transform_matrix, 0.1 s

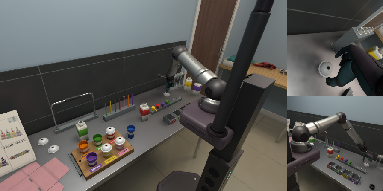R 647 -325 61, -1 0 -100, 58 -82 -1, 46, tips 15 5 124, 15 88 125, 6 44 74, -10 40 66, -21 39 59. Base. Camera -256 783 828, 64 -57 -52, -64 -77 5
matrix: 0.816 0.578 -0.009 0.647 0.578 -0.816 0.002 -0.325 -0.006 -0.007 -1.000 0.061; gripper: 0.046; thumb: 0.015 0.005 0.124; index: 0.015 0.088 0.125; middle: 0.006 0.044 0.074; ring: -0.010 0.040 0.066; little: -0.021 0.039 0.059
base: 0.000 0.000 0.000

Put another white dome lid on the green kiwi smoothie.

matrix: 0.816 0.577 -0.006 0.647 0.577 -0.816 0.001 -0.325 -0.005 -0.004 -1.000 0.057; thumb: 0.015 0.004 0.124; little: -0.021 0.039 0.058
